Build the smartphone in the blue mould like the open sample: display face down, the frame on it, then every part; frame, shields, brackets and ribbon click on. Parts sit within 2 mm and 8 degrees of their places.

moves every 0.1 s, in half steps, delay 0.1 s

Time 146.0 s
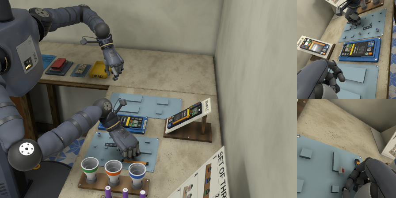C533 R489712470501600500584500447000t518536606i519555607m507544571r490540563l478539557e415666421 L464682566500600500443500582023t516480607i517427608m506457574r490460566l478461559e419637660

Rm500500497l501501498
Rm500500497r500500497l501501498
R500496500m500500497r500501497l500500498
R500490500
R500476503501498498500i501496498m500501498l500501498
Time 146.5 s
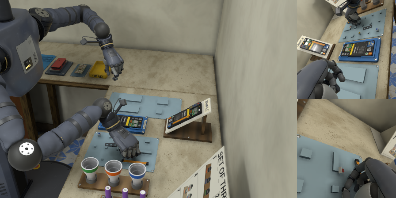C533 R489711470501600500585500447000t517536606i519555608m507544567r490541559l479540554e416666421 L464682566500600500443500582023t516480607i517427608m506457574r490460566l478461559e419637660

R501464508501494496500
R505452529501488493500m500501498r500501499e513482500
R511448554501480488500e521484509
R517462579505472484500e522498520
R520482594508468481500e523510529
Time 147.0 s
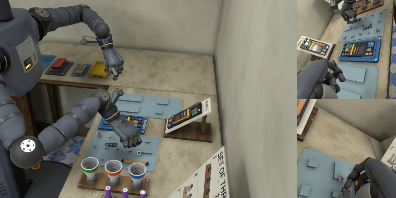C533 R491700478508600502590494457000t517536606i519554608m507545564r490542557l478541552e419663422 L464682566500600500443500582023t516480607i517427608m506457574r490460566l478461559e419637660

R522494601508466481500e522516533
R522500601509468482500e522516537
R522508598510472485500
R519518589507478488500
R513524561505488494500
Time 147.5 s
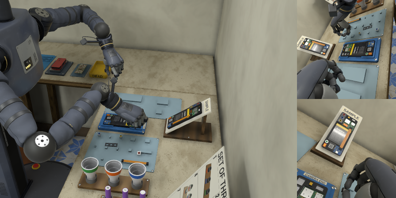C533 R498700506521597514597481483000t517536606i519554608m507545564r490542557l478541552e425668433 L464682566500600500443500582023t516480607i517427608m506457574r490460566l478461559e419637660

R507526531
R503518510
R500506500501500498500
R498500499
hold
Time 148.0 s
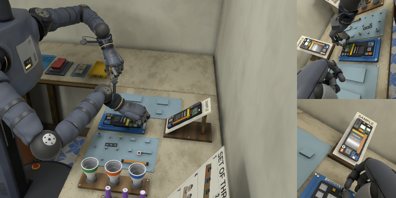C533 R499704512523596516597480486000t517536606i519554608m507545564r490542557l478541552e425670436 L464682566500600500443500582023t516480607i517427608m506457574r490460566l478461559e419637660

R500500500
R501502498506504502500
R501502498513508505500
R500504497516510505500
R500504497515510504500
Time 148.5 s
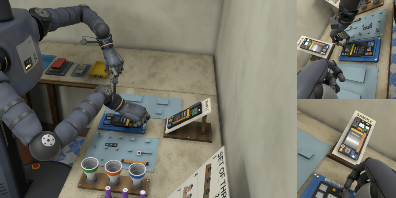C533 R499705512521595522597483481000t517536606i519554608m507545564r490542557l478541552e424672436 L464682566500600500443500582023t516480607i517427608m506457574r490460566l478461559e419637660

R500506500510508503500
R500508500
R500508500
R500506500e501496496
R500506500
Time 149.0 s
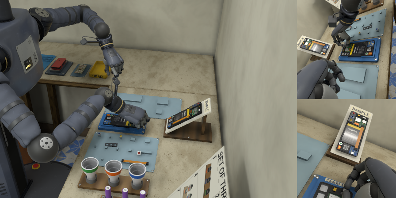C533 R499707512520594526596486476000t517536606i519554608m507545564r490542557l478541552e423673436 L464682566500600500443500582023t516480607i517427608m506457574r490460566l478461559e419637660

R500504497
R500502497497500500500
R500500497493500499500
R500500500478502503500
R499500504466502504500
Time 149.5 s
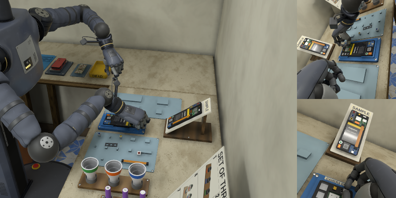C533 R499707511520595522596485476000t517536606i519554608m507545564r490542557l478541552e425672438 L464682566500600500443500582023t516480607i517427608m506457574r490460566l478461559e419637660

R499500504476502504500
R498502503
R497502500498500506500
R499500502501500511500
R503502500502500520500
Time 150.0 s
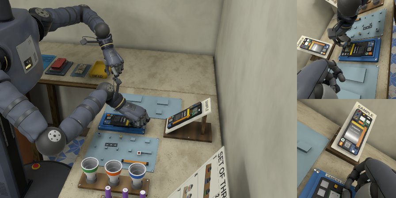C533 R499708512516598508596486477000t517536606i519554608m507545564r490542557l478541552e429670442 L464682566500600500443500582023t516480607i517427608m506457574r490460566l478461559e419637660

R503502500503500525500
R503502500504500521500t502504498r500501500
R503502500503500512500t501503499i500497499
Rt500501500i500499500r499500500
Rt500499500i500501500r500499500
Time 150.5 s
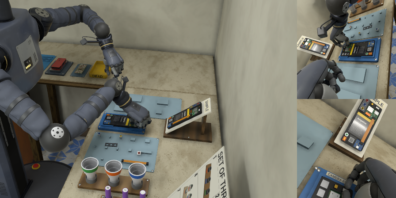C533 R499708512499599511597503477000t517535606i519554608m507545564r490542557l478541552e431669444 L464682566500600500443500582023t516480607i517427608m506457574r490460566l478461559e419637660

Rt500498500i500503500
Rt500496501i500504500
Rt500496501
Rt500497500i500502500
Rt500497500
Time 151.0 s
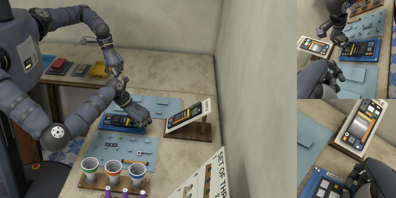C533 R499708512499599511597503477004t517533606i519558608m507545564r490541558l478541552e431669444 L464682566500600500443500582023t516480607i517427608m506457574r490460566l478461559e419637660

hold
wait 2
R500496500
R498488499e504490495
R500476490501498498500t500501500i499502500m500499503r500500502l500499502e502484484
R501468473504496498500i499504500m500499505l500498503
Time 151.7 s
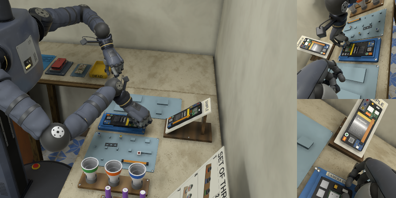C533 R499707511500599511597503477006t517530606i519559607m507545564r490541558l478541552e432667442 L464682566500600500443500582023t516480607i517427608m506457574r490460566l478461559e419637660

R498470440511494496500m500500506r500499506l500499502
R500478409517490495500m500500506l501498503
R499490388521488493500m500500505r500499505l501498503
R499498382523486493500r500500502e418480400
R499506385521486493500r500500502l500500502
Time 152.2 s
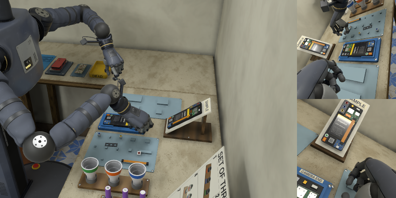C533 R499701490503597524599501486007t517532606i518562608m507544573r490540565l479538557e417663420 L464682566500600500443500582023t516480607i517427608m506457574r490460566l478461559e419637660

R500512396517490495500
R500522429510494497500
R501524460l500501501
R501516486
R500506497
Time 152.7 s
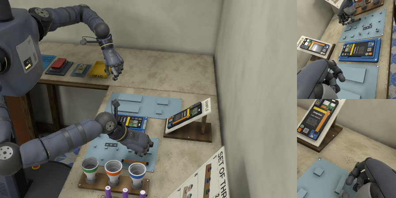C533 R499705471504594534600499492007t517532606i518563608m507544574r490540566l479539559e406661411 L464682566500600500443500582023t516480607i517427608m506457574r490460566l478461559e419637660

hold
hold
R500508503499500502500
R502516507
R501520506499500502500
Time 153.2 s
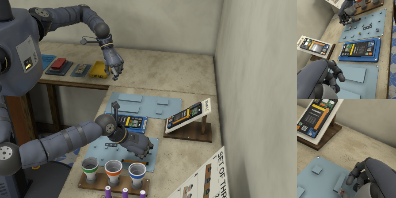C533 R499707471503594533600499492007t517532606i518563608m507544574r490540566l479539559e406662412 L464682566500600500443500582023t516480607i517427608m506457574r490460566l478461559e419637660

R500522503499500502500
R499516502
R499508502
R500502500
hold
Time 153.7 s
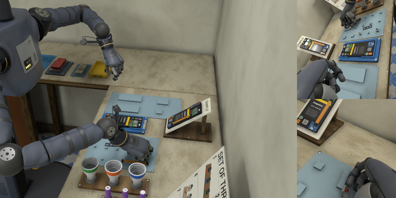C533 R499711472502595533600500493007t517532606i518563608m507544574r490540566l479539559e406663412 L464682566500600500443500582023t516480607i517427608m506457574r490460566l478461559e419637660

R500500500
Rt500504500i500496500
Ri500495500
hold
Rt500498500i500499500
Rt501501499i501498498r500500499
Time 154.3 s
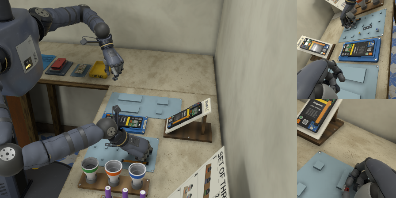C533 R499711472502595533600500493003t517534606i518559608m507544574r490540566l479539559e406663412 L464682566500600500443500582023t516480607i517427608m506457574r490460566l478461559e419637660

Rt501502498i501497498m500500497r500500497l501500497
hold
Rt500503499i500497499m500500497r500500497
Rm500500497r500500497l500500498
Rm500500497l500500498
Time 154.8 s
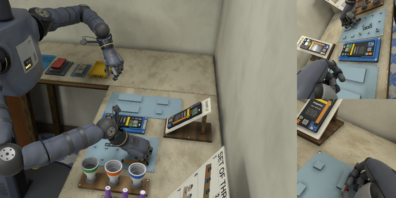C533 R499711472502595533600500493003t518534606i518559607m507544570r490540562l479539556e406663412 L464682566500600500443500582023t516480607i517427608m506457574r490460566l478461559e419637660

Rm500500497r500500497l500500498
hold
R500496500m500500497r500501498l500501498
R500488500
R501472506497500500500
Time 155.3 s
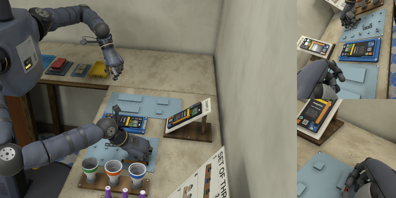C533 R499710472502595533600500493003t518534606i518559607m507544565r491541559l479540553e406663412 L464682566500600500443500582023t516480607i517427608m506457574r490460566l478461559e419637660

R500458516493502499500t500504499i501496499r499501499l500501499
R500450546484504498500
R498454580477504497500e558498540
R500468607472506496500e578504566
R500486620468506495500
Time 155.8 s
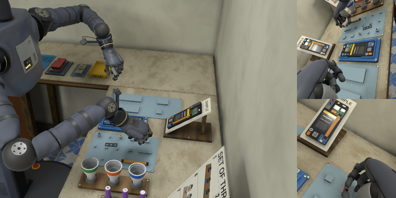C533 R499699487506598517599496489003t517534607i519558608m507544565r490542558l478541552e418662421 L464682566500600500443500582023t516480607i517427608m506457574r490460566l478461559e419637660

R499496624465506496500
R501500622467508497500
R500508617472508496500e568500624
R499516606477504497500
R500522571486502499500
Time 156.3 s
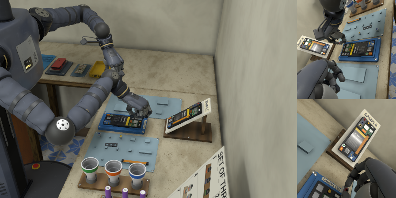C533 R499700518509599489598489485003t517534607i519558608m507544565r490542558l478541552e437664452 L464682566500600500443500582023t516480607i517427608m506457574r490460566l478461559e419637660

R500526536
R499518512
hold
Rt501505497r500501499
hold
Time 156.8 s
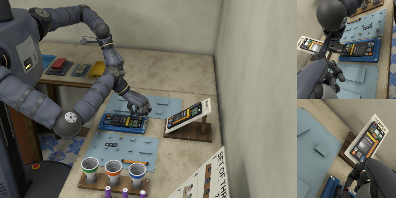C533 R499704522509599487598489485003t517534607i519558608m507544565r490542558l478541552e438665458 L464682566500600500443500582023t516480607i517427608m506457574r490460566l478461559e419637660

R500500500503500500500
R500502497510502497500
R500502497515504497500
R500502497521504496500
R501502496519504495500
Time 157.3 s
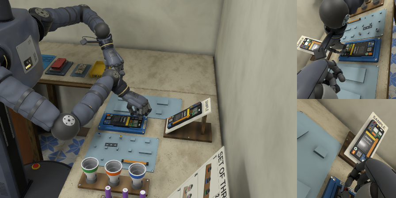C533 R499704523511599497598489482002t518534606i519559608m507544565r490542557l478541552e436668455 L464682566500600500443500582023t516480607i517427608m506457574r490460566l478461559e419637660

R500506497512502497500
R500508500
R500508500
R500506500
R500506500
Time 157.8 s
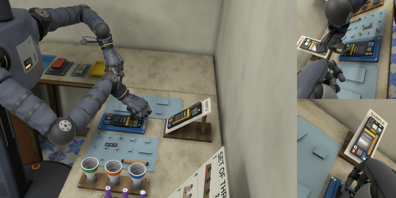C533 R499706522512599502597489480002t518534606i519559608m507544565r490542557l478541552e434670453 L464682566500600500443500582023t516480607i517427608m506457574r490460566l478461559e419637660

R498506499
hold
R497500498
hold
R498500499499502502500
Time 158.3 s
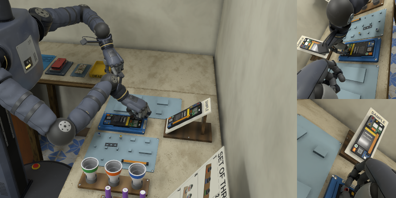C533 R499707522512599502597489480002t518534606i519559608m507544565r490542557l478541552e434670453 L464682566500600500443500582023t516480607i517427608m506457574r490460566l478461559e419637660

R500500500490502510500
R502502501481500518500e525476530
R503502505478500521500
R503502505478500521500
R500502503487500513500
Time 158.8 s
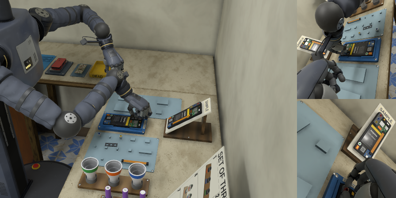C533 R499707522497599487598500481002t518534606i519559608m507544565r490542557l478541552e439665461 L464682566500600500443500582023t516480607i517427608m506457574r490460566l478461559e419637660

R500502500t500503499
Rt500501500i500499500
Rt500499500i500501500
Rt500498500i500503500
Rt500498500
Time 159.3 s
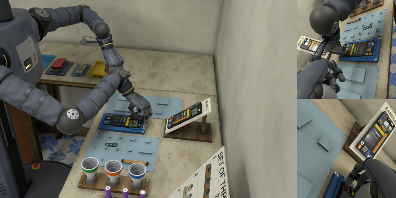C533 R499708522496599485598502480003t518533606i519559608m507544565r490542557l478541552e439665462 L464682566500600500443500582023t516480607i517427608m506457574r490460566l478461559e419637660

Rt500499500
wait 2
R500496500
R500490500499498502500i499501501
R494476495500490500500i499502500m500500502r500500502l500500502
R483466489501476498500i499500500m500499506
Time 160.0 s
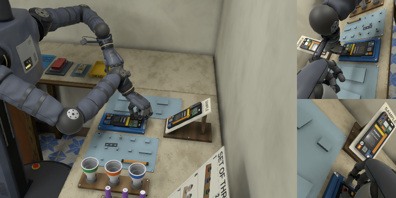C533 R499706522495599485598502482006t518532606i518562609m507544565r490542557l478541552e440664461 L464682566500600500443500582023t516480607i517427608m506457574r490460566l478461559e419637660

R466466476504456498500m500500506r500498506l501498505
R449474468507442501500m499500506
R443484463507434501500r500500503l500500503e460488389
R444492464506432502500r500500502l500500502e454482393
R448498466508430503500i500500499m500500502r500500502l500500502e450480405
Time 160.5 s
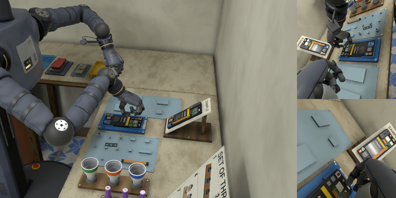C533 R488699515503599489596501530005t518532606i518562608m506543573r490541563l478540557e431661436 L464682566500600500443500582023t516480607i517427608m506457574r490460566l478461559e419637660

R449500468508430503500
R449500468506430505500r500500502
R449500468506432505500
R449500465505432507500
R446502462505432507500
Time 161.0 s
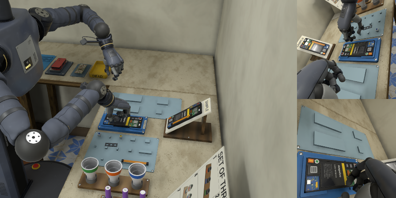C533 R473699506504600496558500581006t518532606i518562608m506543574r490541566l478539559e419654417 L464682566500600500443500582023t516480607i517427608m506457574r490460566l478461559e418637660

R441508462504434508500
R440516460504440508500
R455522470503462505500
R474526482
R489518494
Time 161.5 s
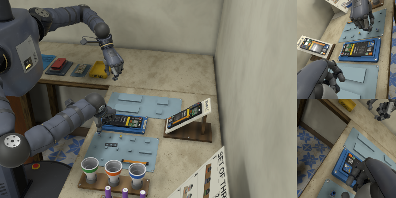C533 R459703497501600501514499599006t518532606i518562608m506543574r490541566l478539559e411652409 L464682566500600500443500582023t516480607i517427608m506457574r490460566l478461559e419637660

hold
R500500500
hold
R498500499
R497508500
R494516501500498500500
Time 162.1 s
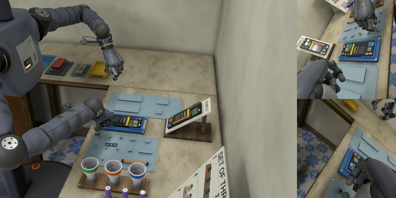C533 R458704497500600501514499599006t518532606i518562608m506543574r490541566l478539559e410653409 L464682566500600500443500582023t516480607i517427608m506457574r490460566l478461559e419637660

R494522501
R497522500
R499518502
R499510502
hold
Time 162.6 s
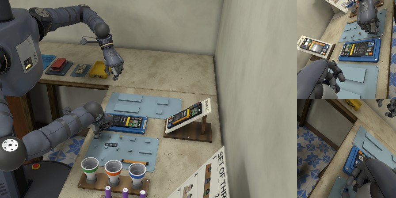C533 R458710497500600501513499599006t518532606i518562608m506543574r490541566l478539559e410655410 L464682566500600500443500582023t516480607i517427608m506457574r490460566l478461559e419637660

hold
Rt500504500i501496500
Rt500505500i501495500
hold
Ri500495500
Rt500499499i500498499m500500499r500500499
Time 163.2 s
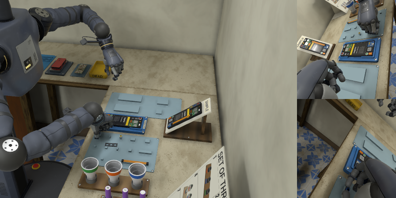C533 R458710497500600501513499599000t518536607i519559608m506543574r490541566l478539559e410655410 L464682566500600500443500582023t516480607i517427608m506457574r490460566l478461559e419637660

Rt500501498i500497498m500500497r500500497l501500498
hold
Rt501504498i501496498m500500497r500500497l501500497
Rm500500497r500500497
Rm500500497l500500498
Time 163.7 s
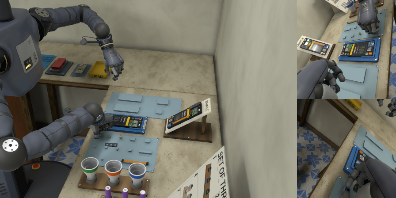C533 R458710497500600500513499599001t518534606i519557608m506543571r490541563l479539556e410655410 L464682566500600500443500582023t516480607i517427608m506457574r490460566l478461559e419637660

Rm500500497r500500497l500500498
Rm500500497l500500498
R500496500
R500490500m500501498r500501498l500501498
R504476501
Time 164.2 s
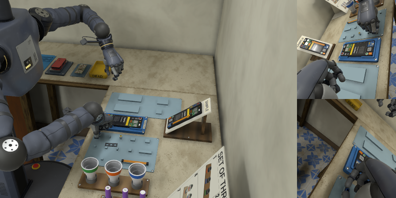C533 R458709497500600501513499599001t518534606i519557608m506544566r490541559l479540553e410655410 L464682566500600500443500582023t516480607i517427608m506457574r490460566l478461559e419637660

R511464506502500504500
R531458522506500505500m500500499r499501499l500501499
R554460538509500507500
R572472551514502511500
R584488558516502512500e565512563
